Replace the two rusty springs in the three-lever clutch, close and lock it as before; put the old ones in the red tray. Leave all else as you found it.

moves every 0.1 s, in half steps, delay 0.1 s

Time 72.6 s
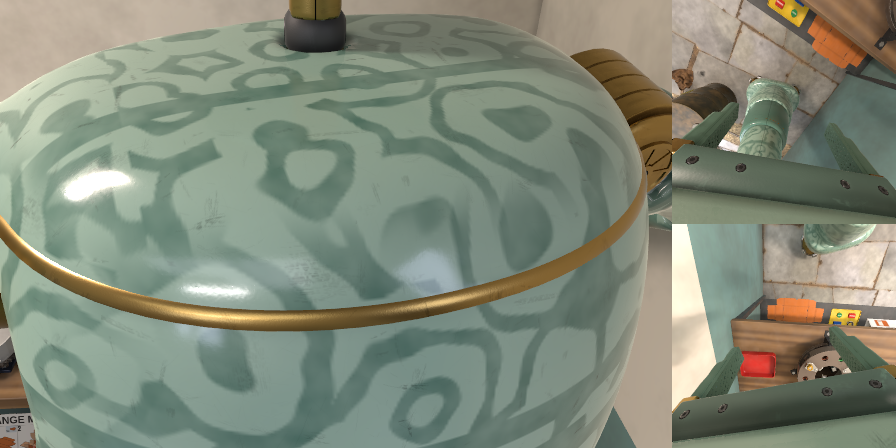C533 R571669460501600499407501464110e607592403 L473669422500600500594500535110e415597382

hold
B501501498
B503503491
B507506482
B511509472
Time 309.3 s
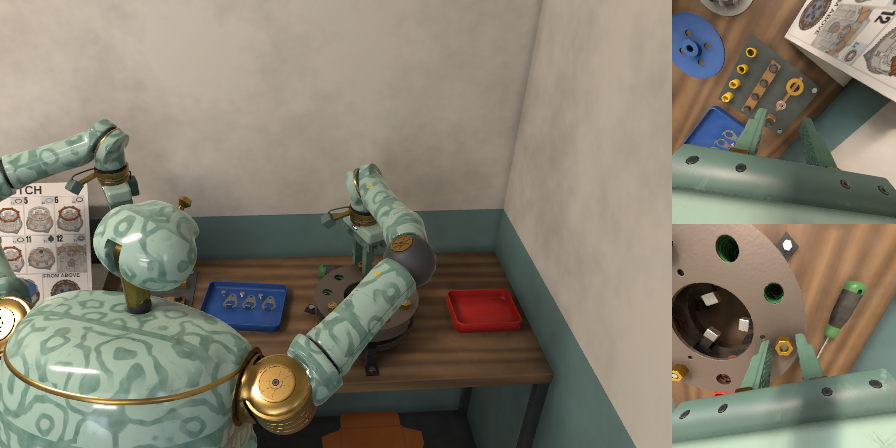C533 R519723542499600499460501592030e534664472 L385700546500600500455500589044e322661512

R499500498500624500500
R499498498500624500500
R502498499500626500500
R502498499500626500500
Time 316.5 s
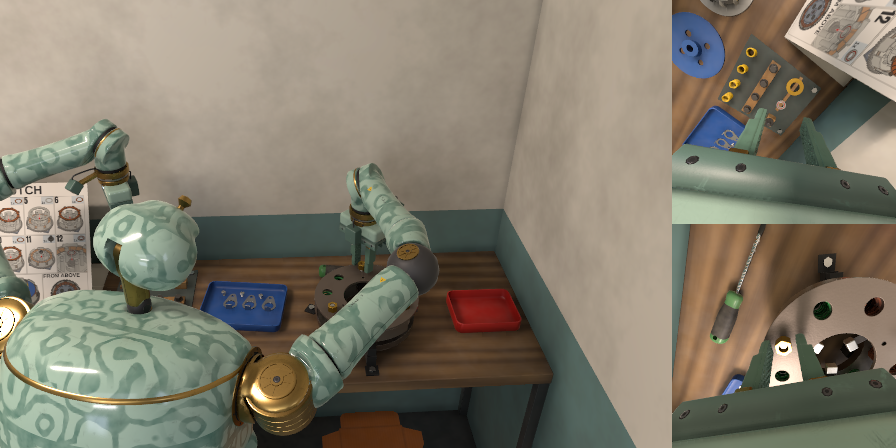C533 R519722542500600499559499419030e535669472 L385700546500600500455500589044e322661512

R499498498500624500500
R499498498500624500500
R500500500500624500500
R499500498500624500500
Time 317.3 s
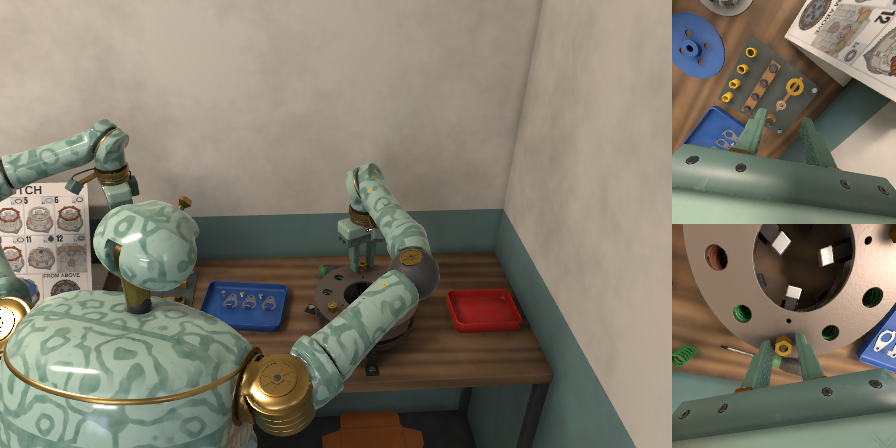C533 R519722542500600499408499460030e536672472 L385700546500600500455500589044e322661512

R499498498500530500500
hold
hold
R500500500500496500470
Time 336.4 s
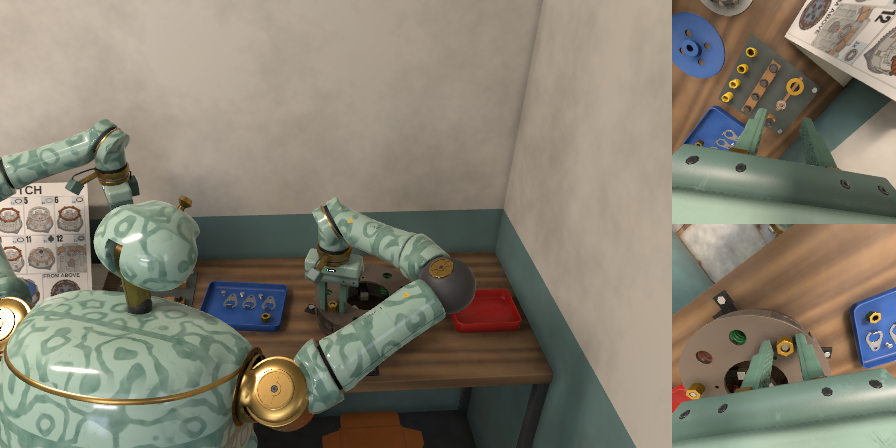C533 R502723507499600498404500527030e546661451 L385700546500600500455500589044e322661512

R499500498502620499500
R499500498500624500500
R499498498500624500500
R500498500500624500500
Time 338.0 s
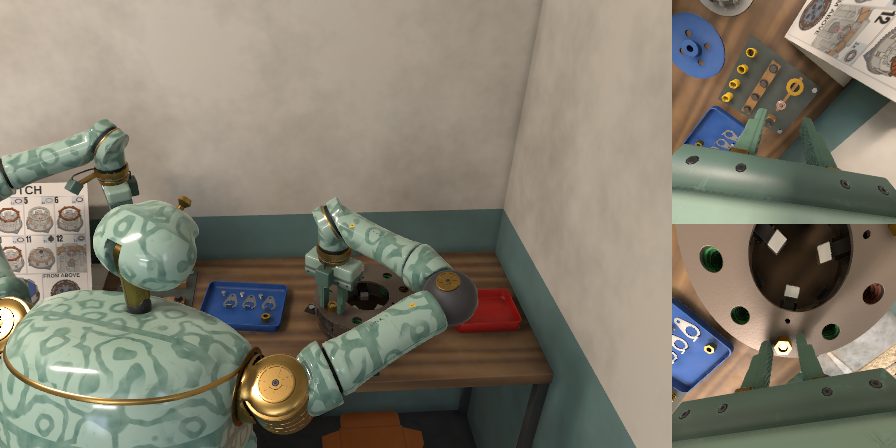C533 R502723507499600499578500438030e549668452 L385700546500600500455500589044e322661512

R499498498500624500500
R499500498500624500500
R499500498500624500500
R500500500500624500500e499508504
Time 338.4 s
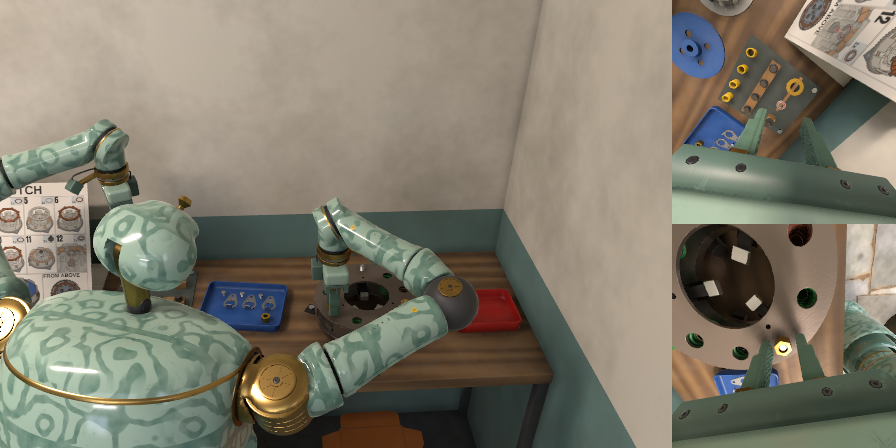C533 R502723507499600499500499400030e549672453 L385700546500600500455500589044e322661512

R500498500500624500500
R499498498500616500500
R499500498500574500500
R500500500500530500500
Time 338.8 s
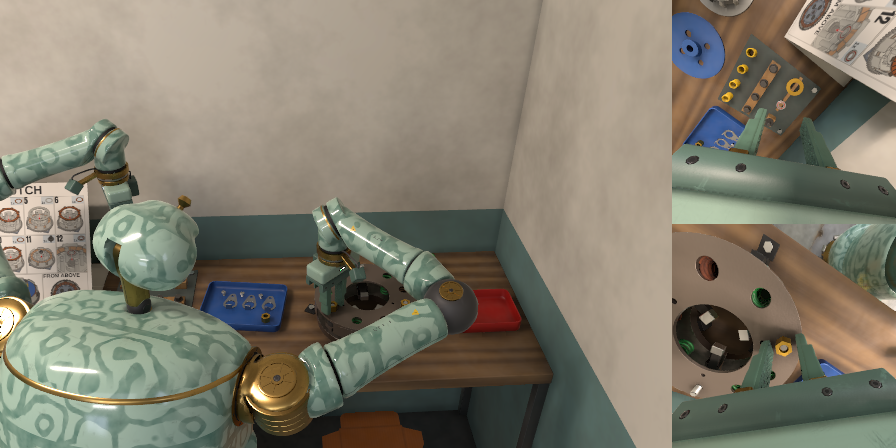C533 R502723507500600499425499433030e550674454 L385700546500600500455500589044e322661512

hold
hold
R499498498500494500470
R499498498500482500500
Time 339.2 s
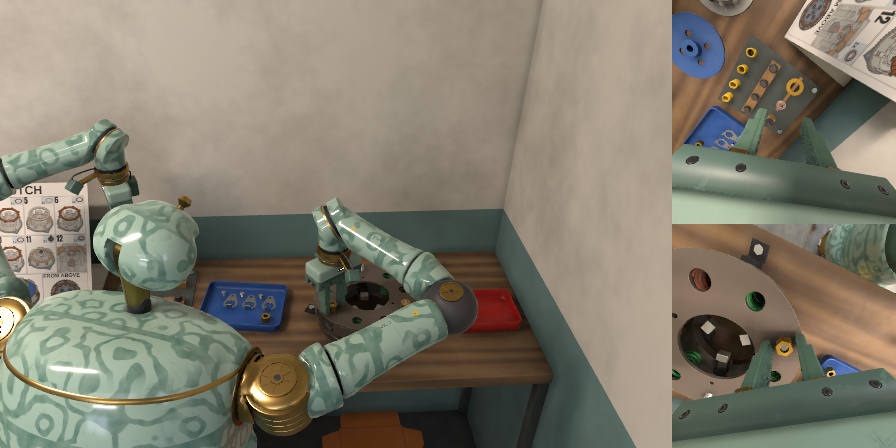C533 R502723507499600499422499438030e550675454 L385700546500600500455500589044e322661512

R499500498500446500500
R499500498500408500500
R499500498500388500500
R499500498500384500500
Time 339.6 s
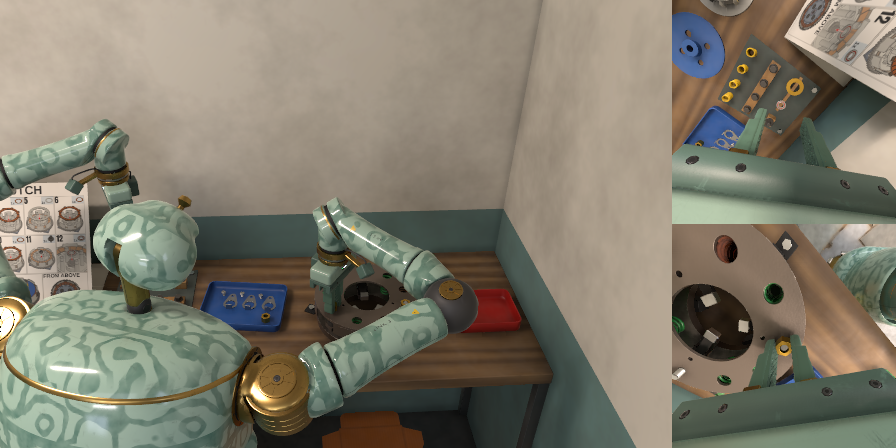C533 R502723507499600499458499409018e550674454 L385700546500600500455500589044e322661512

R499500498500384500500e497482497
R499500498500384500500
R499500496500384500500
R499500496500382500500
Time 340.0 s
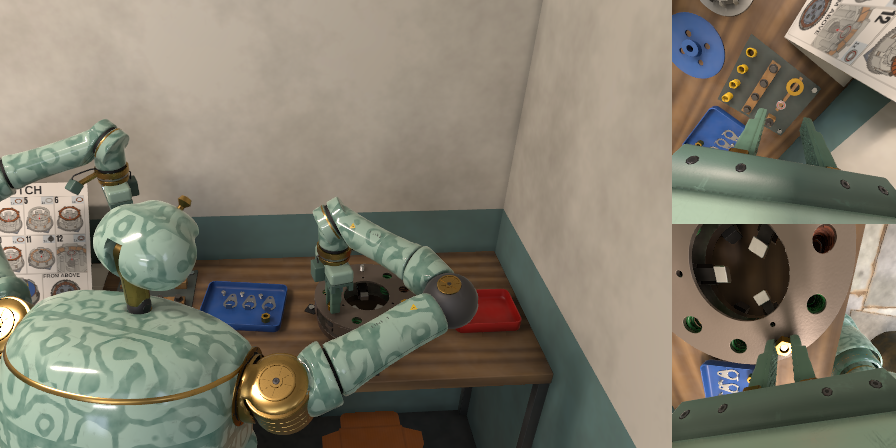C533 R502723507499600499540499408018e549670453 L385700546500600500455500589044e322661512

R499500496500382500500
R499500496500384500500
R499500496500384500500
R499500496500384500500
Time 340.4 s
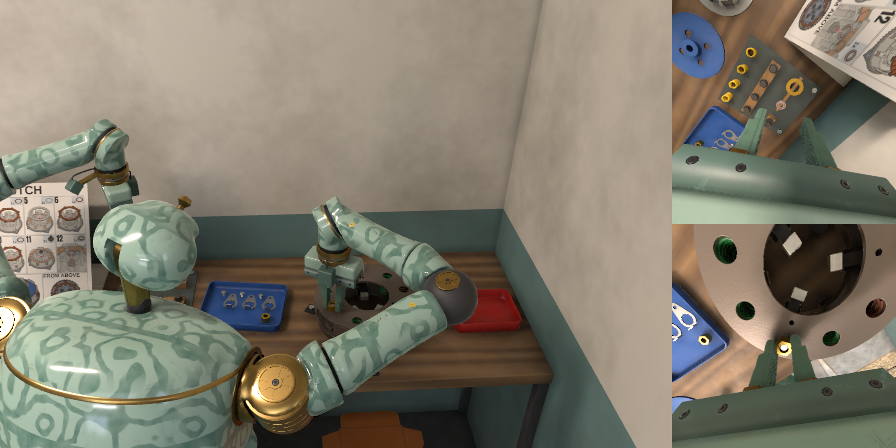C533 R502722507499600499598500479018e548668453 L384700546500600500455500589044e322661512

R501500496500384500500e496484495
R501500496500382500500
R501500496500382500500
R501500496500384500500
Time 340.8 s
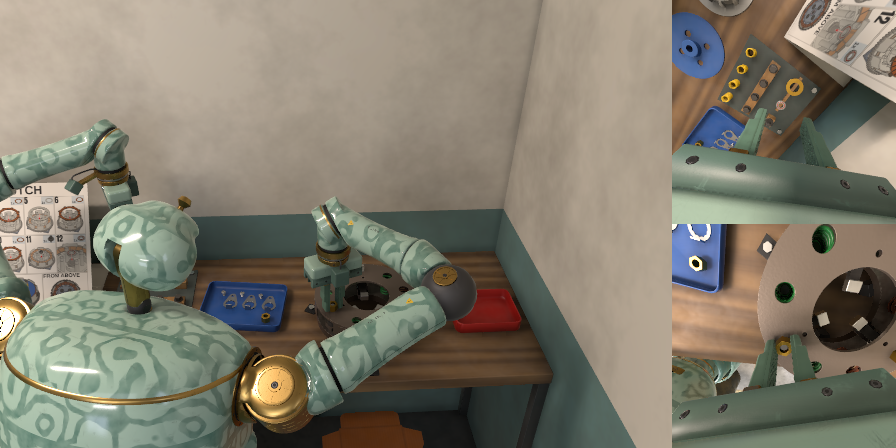C533 R501722507500600499586501551018e548666452 L384700546500600500455500589044e322661512

R501500496500384500500
R501500496500384500500
R501500497500384500500
R501500497500384500500
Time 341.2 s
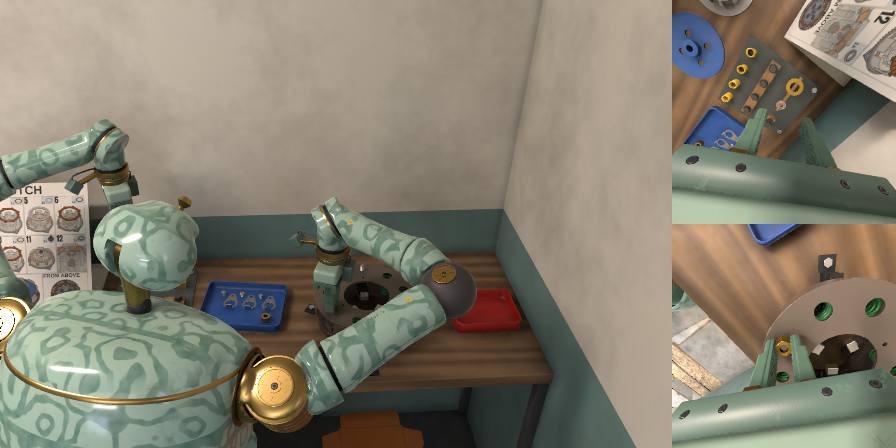C533 R501722507500600499520501598018e548664452 L384700546500600500455500589044e322661512

R503500497500384500500e495486497
R503500497500382500500
R503500497500382500500
R501500497499386498500
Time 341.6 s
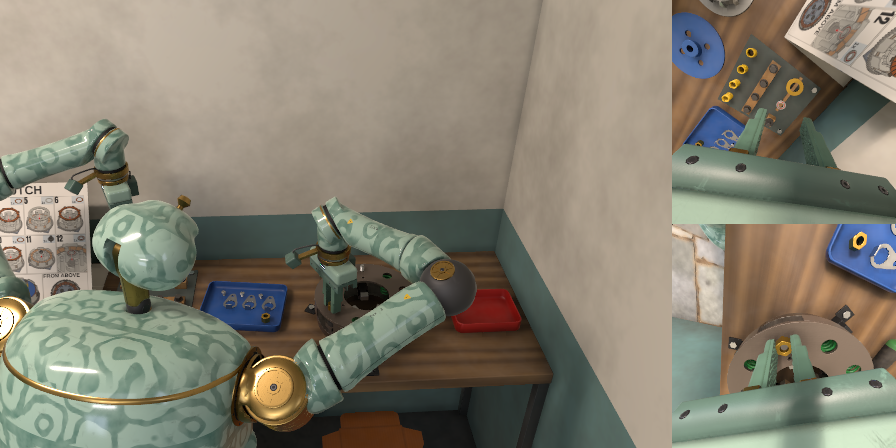C533 R501722507499600499440500580018e547662451 L384700546500600500455500589044e322661512

R501500497499400498500
R501500497500420500512
R502500499500452500500
R502498499499488498500
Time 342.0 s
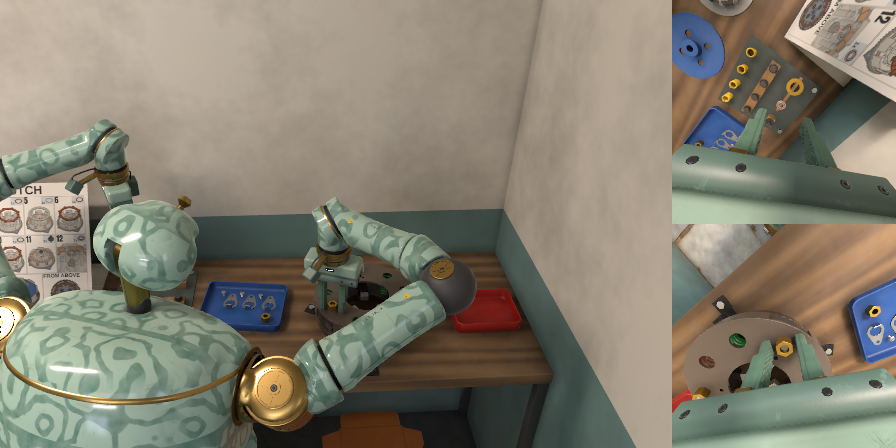C533 R502723507499600499403499524030e547661451 L385700546500600500455500589044e322661512

R500498500499544498500
R499498498500594500500
R499500498500620500500
R499500498500624500500e501504502
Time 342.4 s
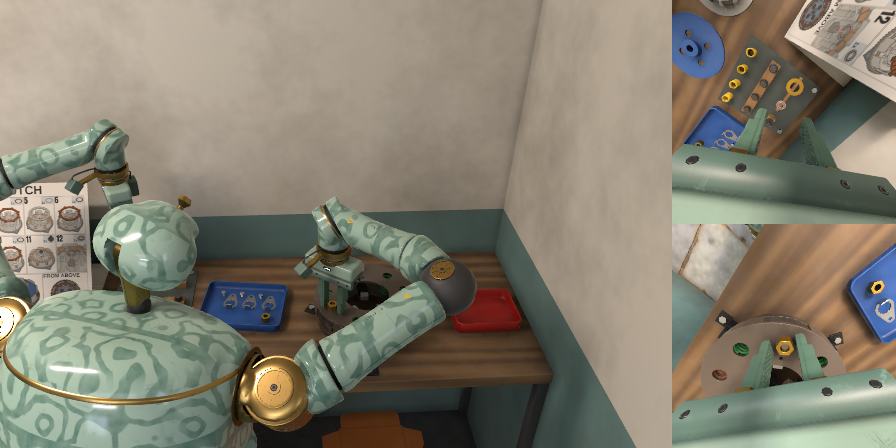C533 R502722507500600499422500562030e547662451 L385700546500600500455500589044e322661512

R500498500500624500500
R500498500502624499500
R499500498500626500500
R499500498500624500500
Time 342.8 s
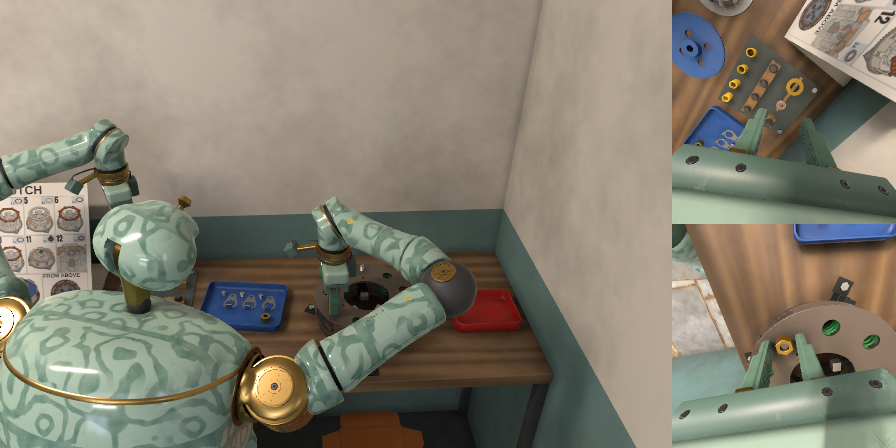C533 R502722507500600499500501600030e547663451 L385700546500600500455500589044e322661512

R500498500500624500500e502504499
R500498500502624499500
R499498498500624500500
R499498498500624500500
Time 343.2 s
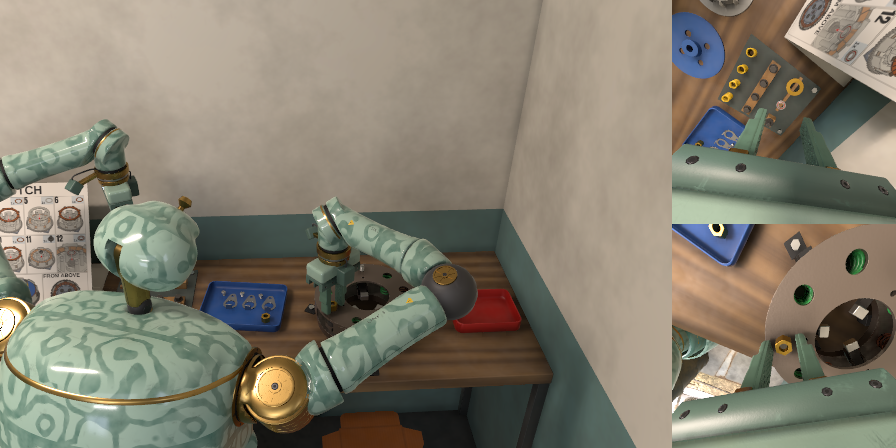C533 R502722507500600499578501562030e548665452 L385700546500600500455500589044e322661512

R499500498500624500500
R500500500500624500500
R499500498500624500500
R499500498500624500500e501506502
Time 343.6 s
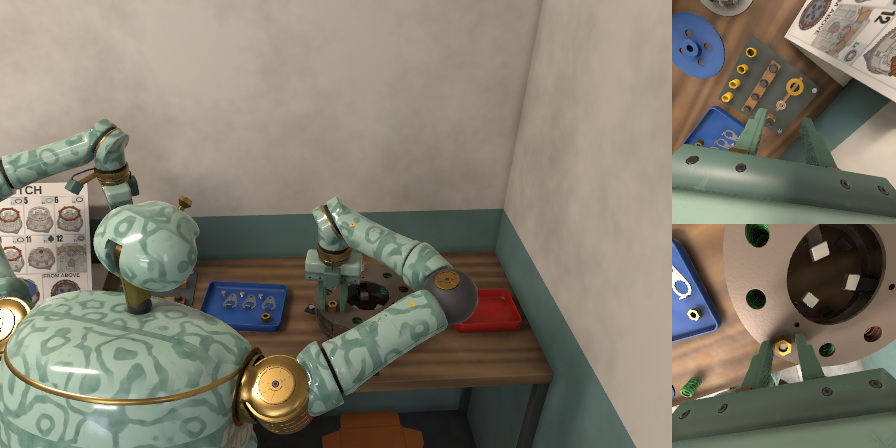C533 R502722507499600499597501478030e549667452 L385700546500600500455500589044e322661512

R499500498499624498500
R499498498499624498500
R500498500500624500500
R500500500500624500500
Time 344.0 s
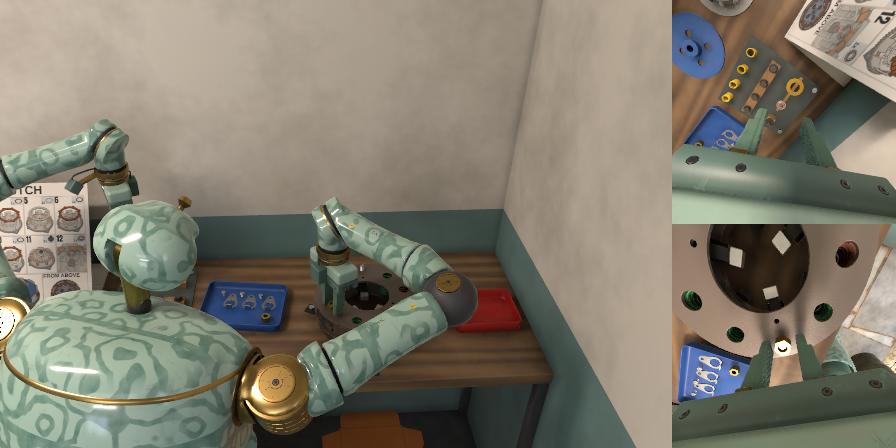C533 R502722507500600499543499410030e549669453 L384700546500600500455500589044e322661512

R499500498500624500500
R499498498500624500500
R499498498500624500500e501506502
R500500500500616500500
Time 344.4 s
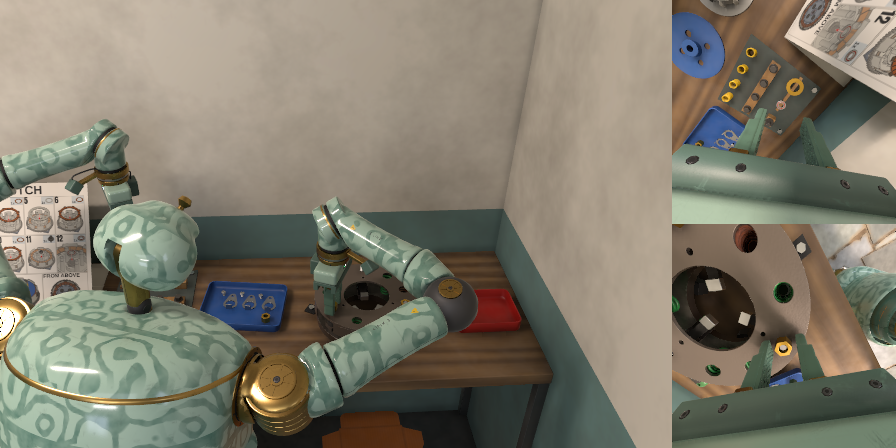C533 R502722507499600499457499410030e549673453 L385700546500600500455500589044e322661512

R497500499500574500500
R499498498500530500500
hold
hold
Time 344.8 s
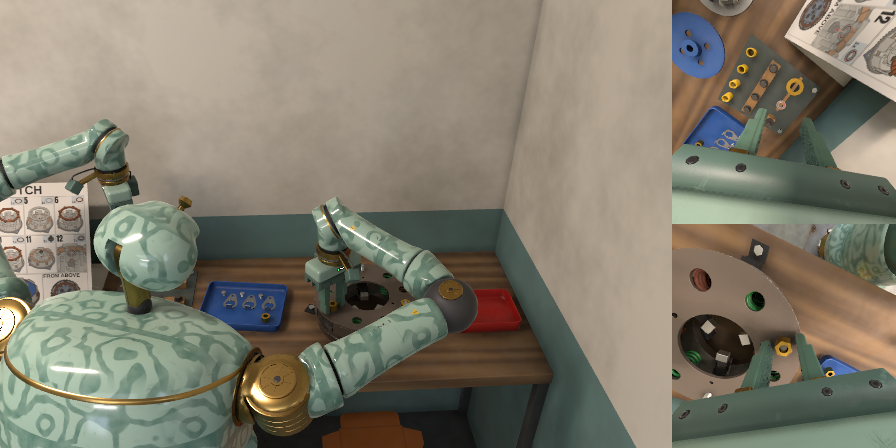C533 R502722507500600499422499438030e550674454 L385700546500600500455500589044e322661512

R500500500500496500470
R500500500500488500500
R499500498500450500500
R499498498500410500500
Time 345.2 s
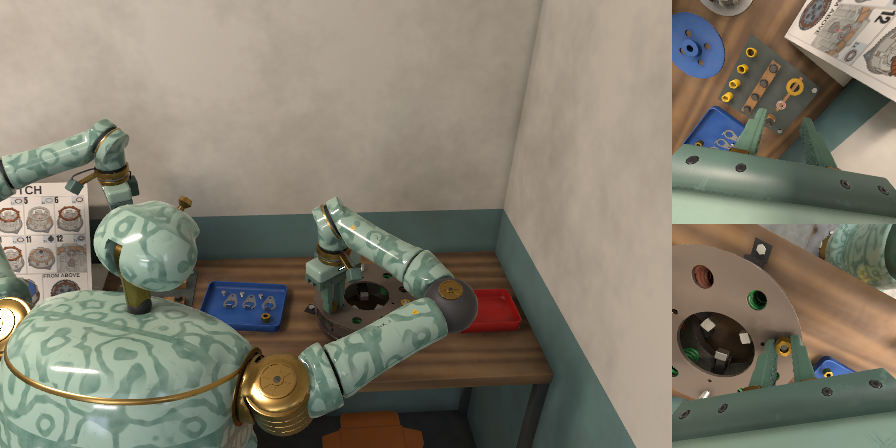C533 R502722507500600499426499432018e550674454 L385700546500600500455500589044e322661512

R499498498500388500500
R499498498500382500500
R499498498500382500500
R499498498500382500500
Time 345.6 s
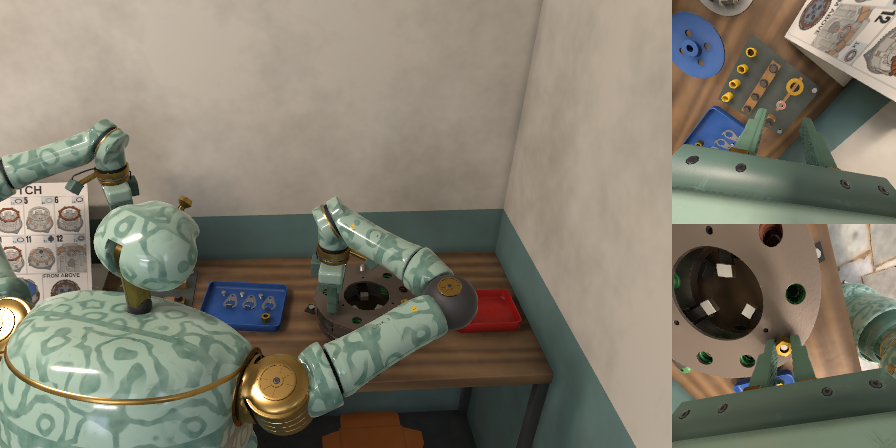C533 R502722507500600499508499400018e549671453 L385700546500600500455500589044e322661512

R499498496500384500500
R499498496500384500500e499482496
R499498496500382500500
R499498496500382500500
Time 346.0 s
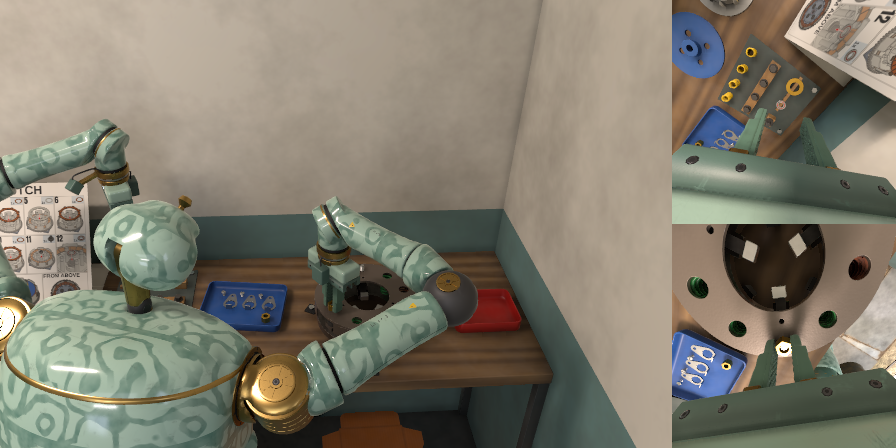C533 R502722507500600499573500432018e549669453 L385700546500600500455500589044e322661512

R499498496500384500500
R499498496500384500500
R501498496500382500500
R501498496500382500500
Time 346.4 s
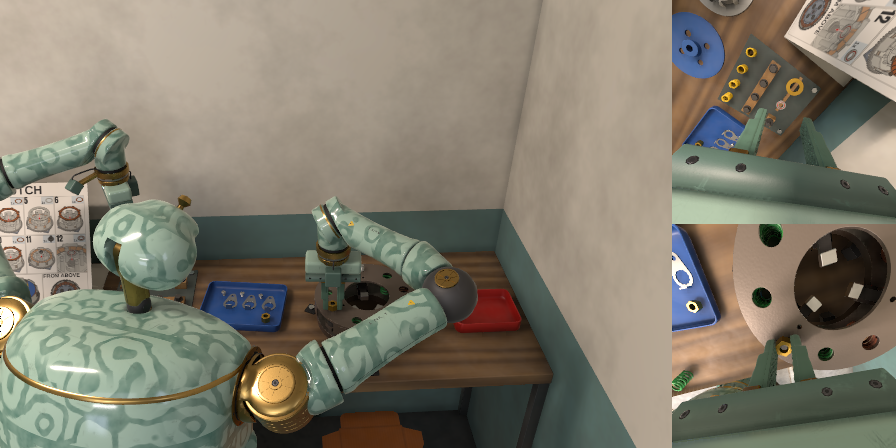C533 R501722507500600499600501509018e548667452 L385700546500600500455500589044e322661512

R501498496500384500500
R501498496500384500500
R501498496500382500500e495486497
R501498496500382500500
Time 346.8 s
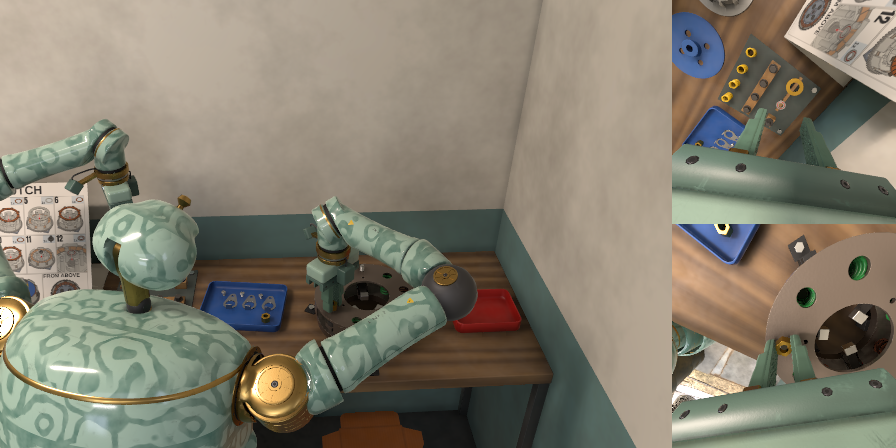C533 R501722507499600499559501581018e548665452 L384700546500600500455500589044e322661512

R501498497500384500500
R503498497500384500500
R503498497500382500500
R503498497500382500500
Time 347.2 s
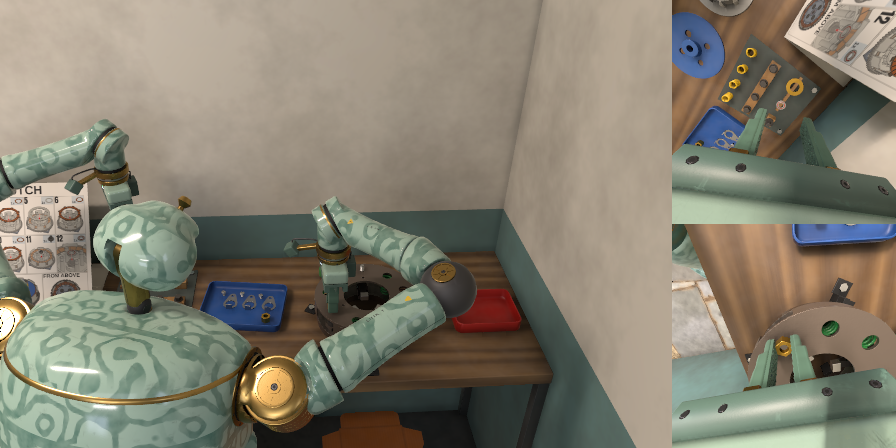C533 R501722507499600499478501598018e547663451 L384700546500600500455500589044e322661512

R501498497500384500500e497488497
R501498497500386500500
R501498497500398500500
R502498499500418500512
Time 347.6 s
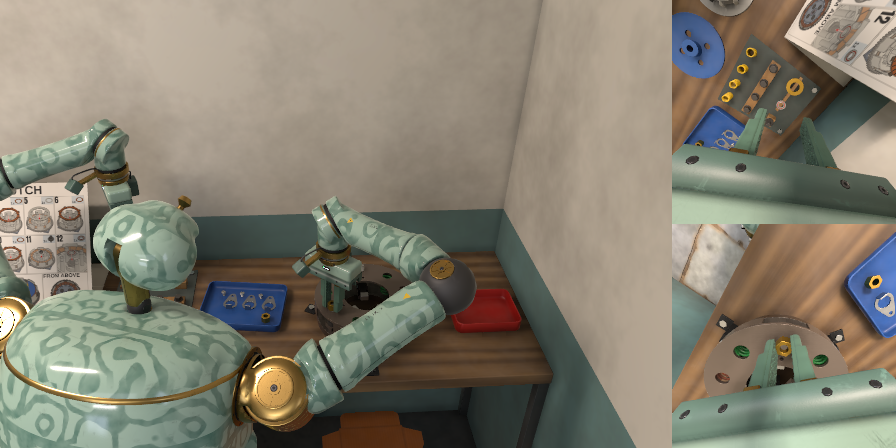C533 R501722507499600499413500550018e547661451 L385700546500600500455500589044e322661512

R502498499500452500500
R502498499500488500500
R499500498500546500500
R499500498500596500500
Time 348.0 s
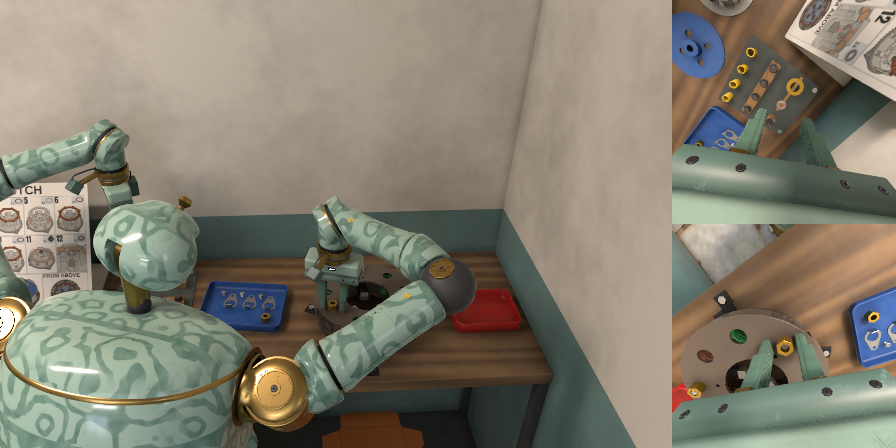C533 R502722507499600499404500527030e547661451 L385700546500600500455500589044e322661512

R499500498500620500500e499502503
R499498498500624500500
R500498500500624500500
R500498500500624500500
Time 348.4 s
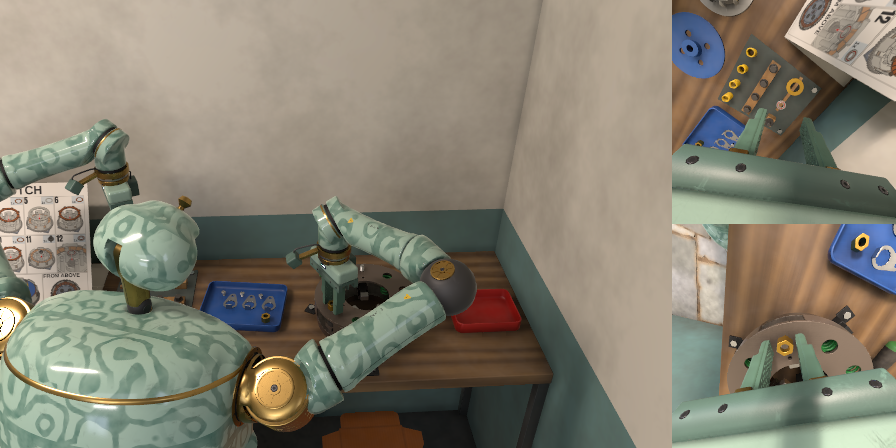C533 R502722507499600499457501590030e547662451 L385700546500600500455500589044e322661512

R499500498500624500500
R499500498502624499500
R499500498500624500500
R500498500500624500500
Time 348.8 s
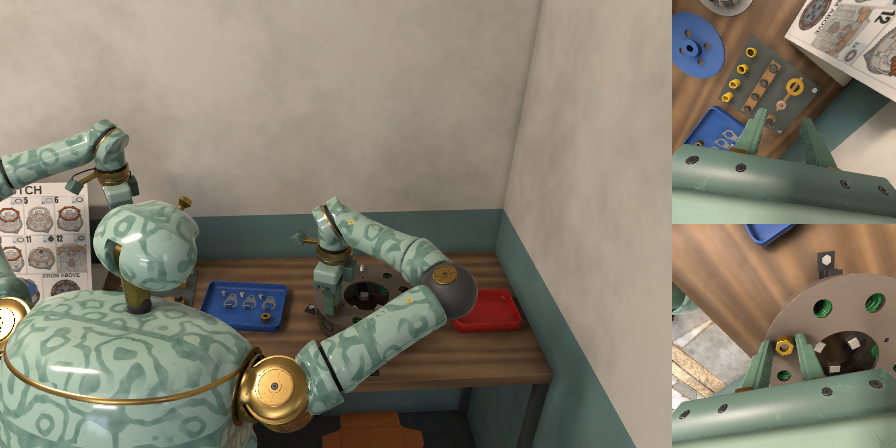C533 R502722507499600499544501590030e548664451 L385700546500600500455500589044e322661512

R500498500500624500500e500500500
R499498498500624500500
R499498498500624500500
R499500498500624500500
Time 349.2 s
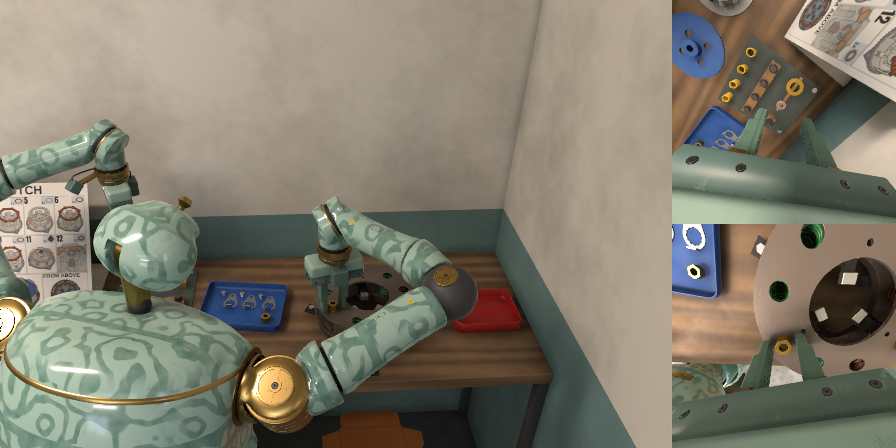C533 R502722507499600499598501522030e548665452 L384700546500600500455500589044e322661512

R500500500500624500500
R499500498500624500500
R499498498500624500500
R499498498500624500500
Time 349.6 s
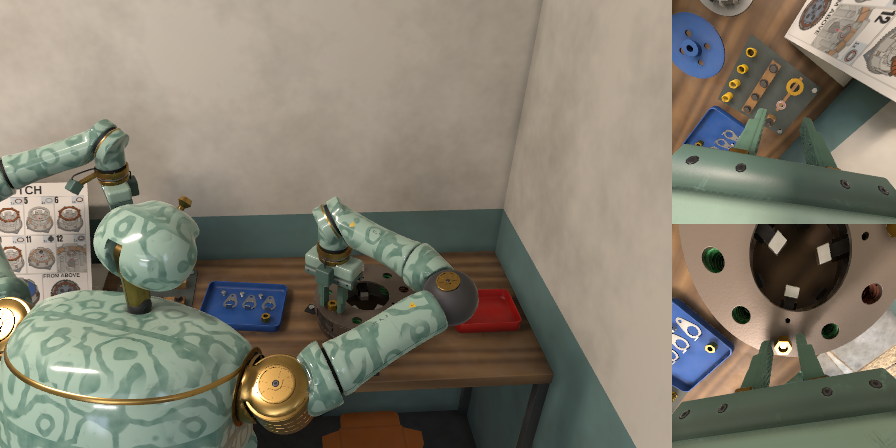C533 R502722507499600499578500438030e549668452 L385700546500600500455500589044e322661512

R499500498500624500500
R500500500500624500500e499506504
R500500500498624501500
R499498498500624500500
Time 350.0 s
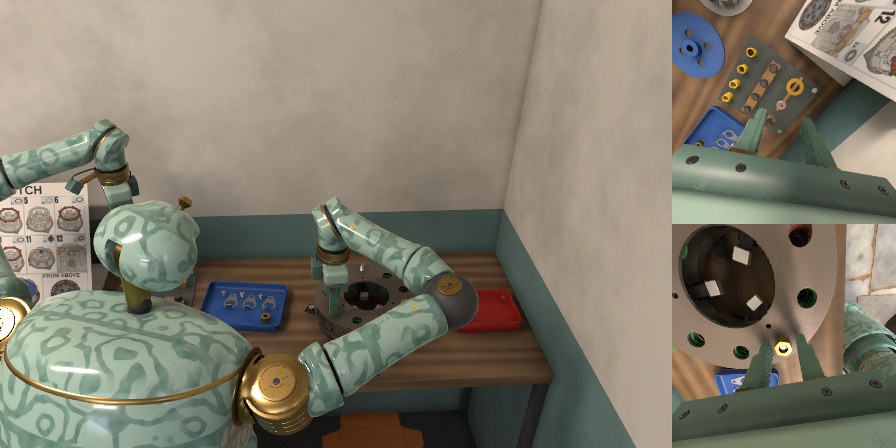C533 R502722507499600499489499401030e549671453 L385700546500600500455500589044e322661512

R499500498500624500500
R499500498500616500500
R500498500500574500500
R499498498500530500500
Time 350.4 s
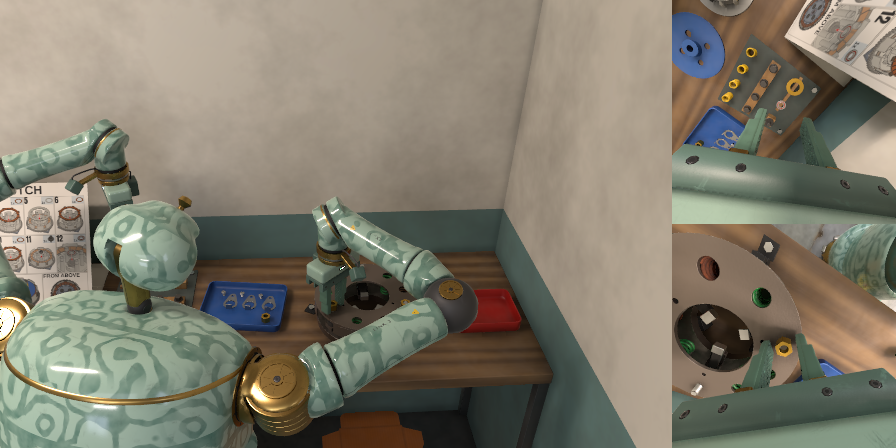C533 R502722507500600499426499433030e550673454 L385700546500600500455500589044e322661512

hold
hold
R500500500500490500470
R500498500500474500500
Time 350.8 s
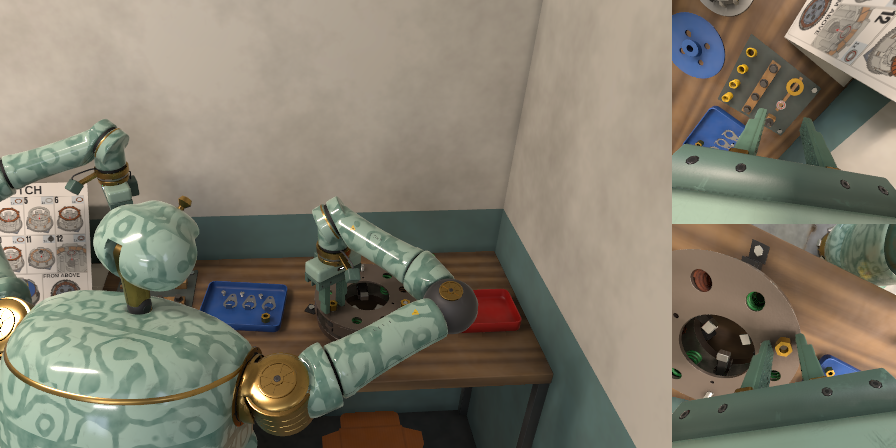C533 R502722507500600499422499437030e550674454 L385700546500600500455500589044e322661512

R499498498500436500500
R499498498500400500500
R499498498500382500500
R497498499500380500500e497482497
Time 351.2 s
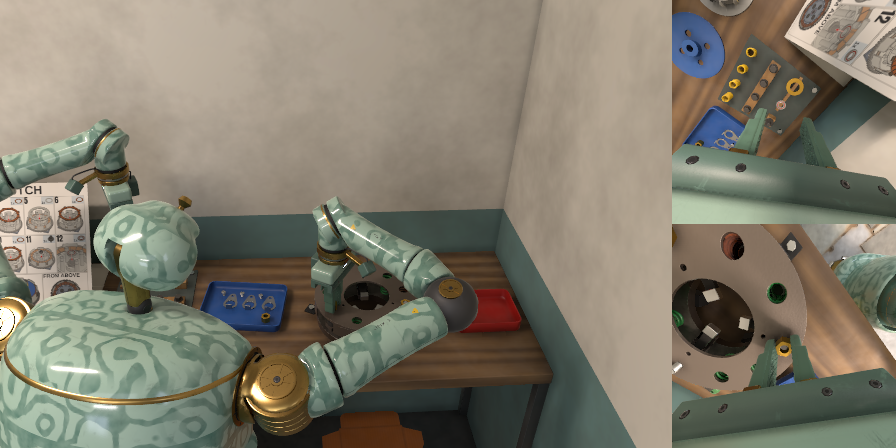C533 R502722507499600499464499407018e550673453 L385700546500600500455500589044e322661512

R497498499500378500500
R499498496500378500500
R499498496500378500500
R499498496500378500500
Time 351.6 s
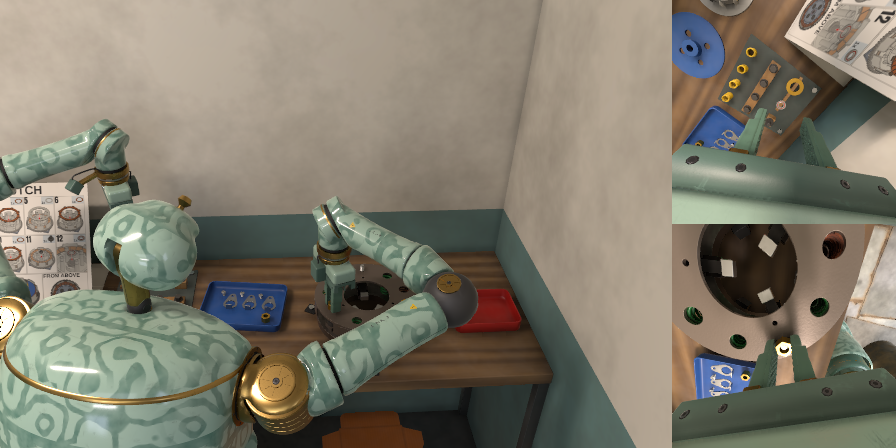C533 R502722507499600499549499413018e549670453 L385700546500600500455500589044e322661512

R499498496500378500500
R499498496500378500500e496484495
R499498496500378500500
R499498496500378500500
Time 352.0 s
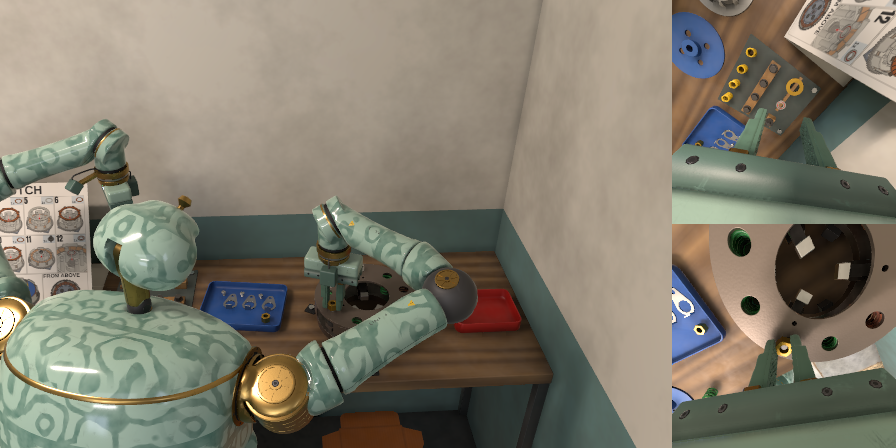C533 R502722507499600499598500483018e548667452 L384700546500600500455500589044e322661512

R501498496500378500500
R501498496500378500500
R501498496500378500500
R501498496500378500500
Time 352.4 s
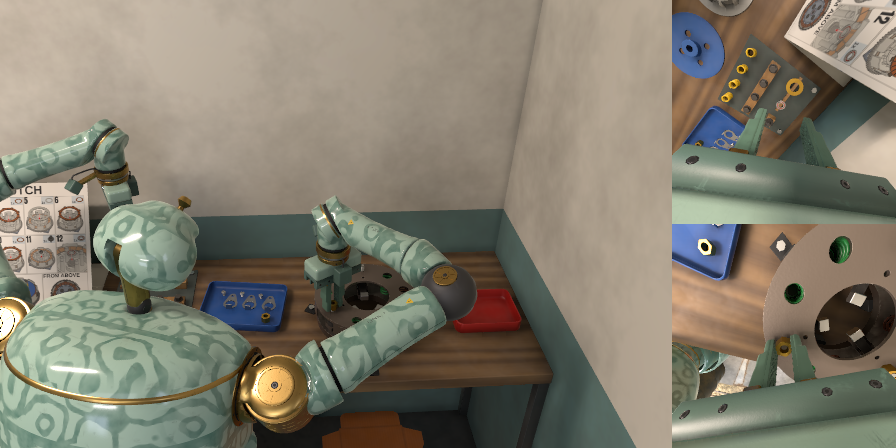C533 R501722507499600499576501565018e548665452 L384700546500600500455500589044e322661512

R501498496500378500500e496484495
R503498497500378500500
R503498497500380500500
R503498497500380500500
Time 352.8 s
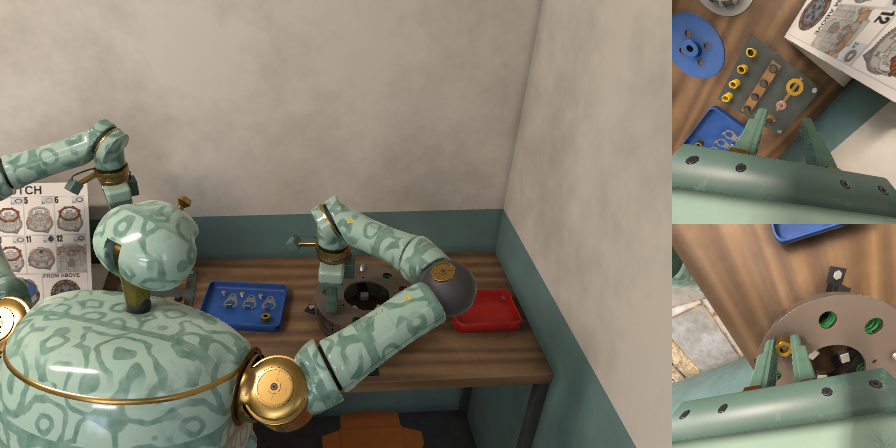C533 R501722507499600499498501600018e547663451 L384700546500600500455500589044e322661512

R503498497500378500500
R503498497499386498500
R501496497499426498500
R502494499
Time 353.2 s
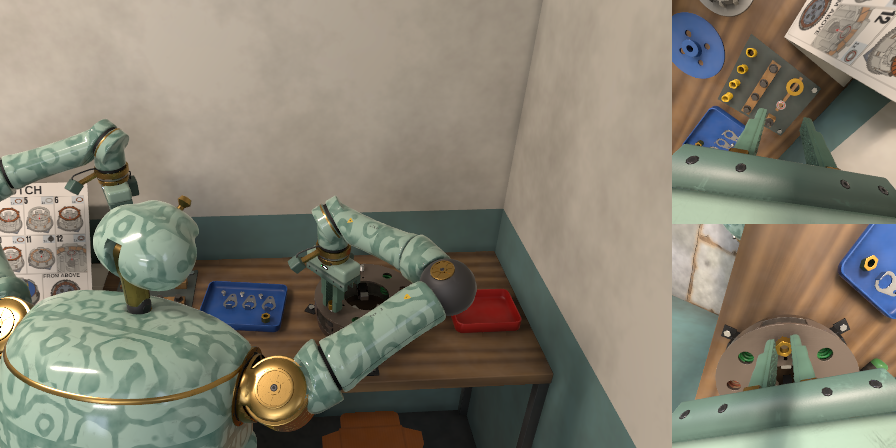C533 R501722507500600499426500567018e547662451 L384700546500600500455500589044e322661512

R502494499500496500500
hold
hold
hold
R502492499
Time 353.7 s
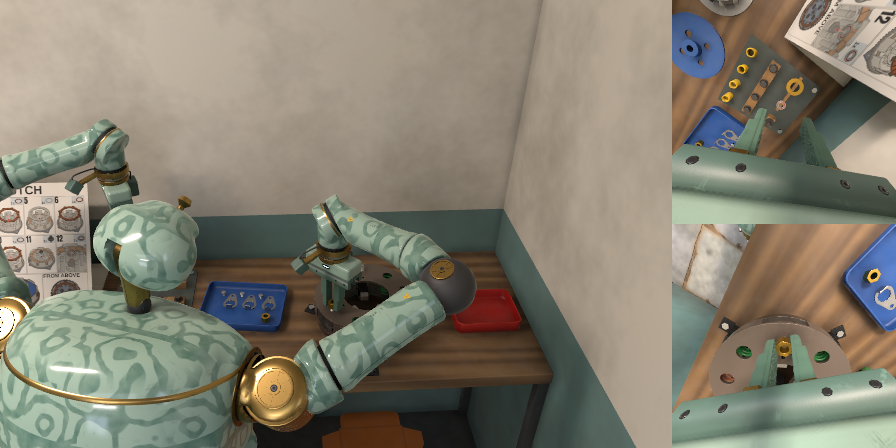C533 R501721507499600499422500563018e547661451 L385700546500600500455500589044e322661512

R500484500
R499476498
R499474498
R499482498
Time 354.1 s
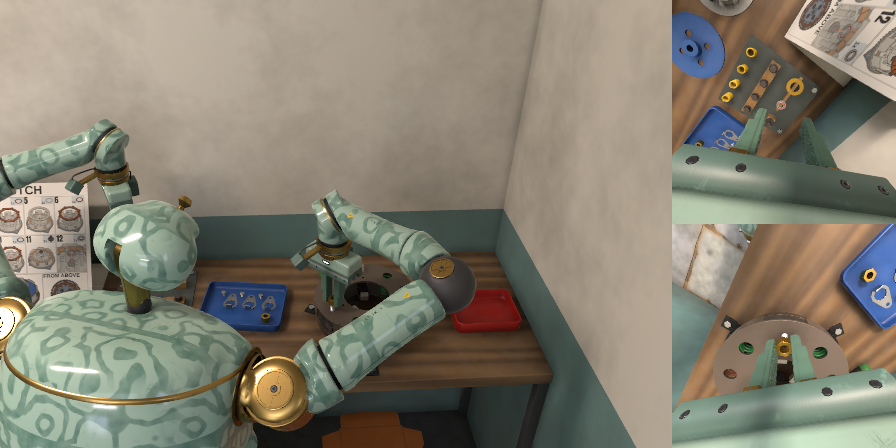C533 R502718507500600499422500563018e546660451 L385700546500600500455500589044e322661512

R500492500
hold
hold
R473500509500544500500
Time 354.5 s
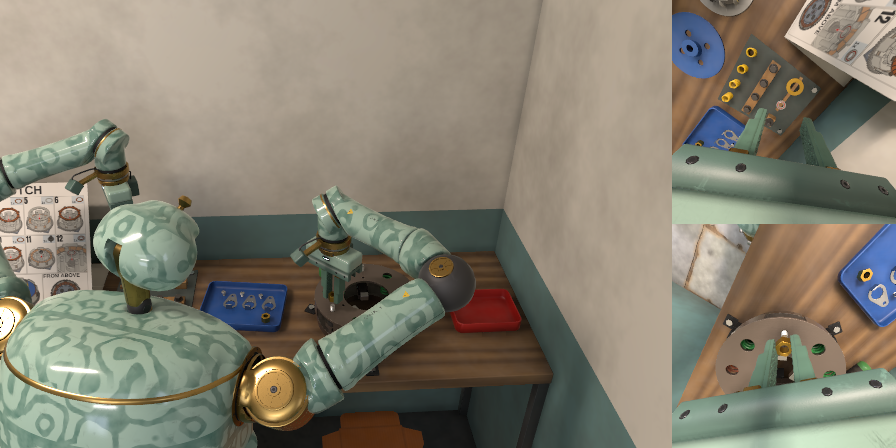C533 R502716507500600499422500563018e546659450 L385700546500600500455500589044e322661512

R447500517500590500500e475490540
R434500524500610500500
R434498524500612500500
R435500521503612501500
